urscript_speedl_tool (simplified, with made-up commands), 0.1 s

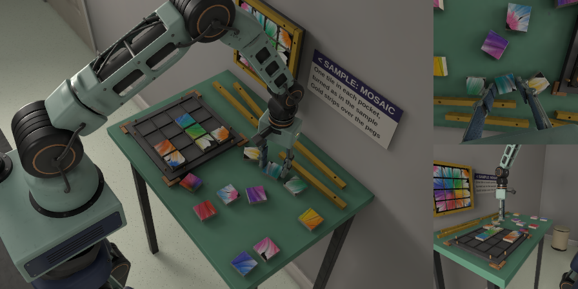R 159 1005 800, 0 100 0, -85 0 53, 54. Base. Camera 1035, 0 75 66, 100 0 0

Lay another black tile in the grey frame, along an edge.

speedl(in_tool([0.003, -0.003, 0.003, -0.03, -0.03, 0.00]), a=5)
rq_move(155)
set_base([0.000, 0.000, 0.00])
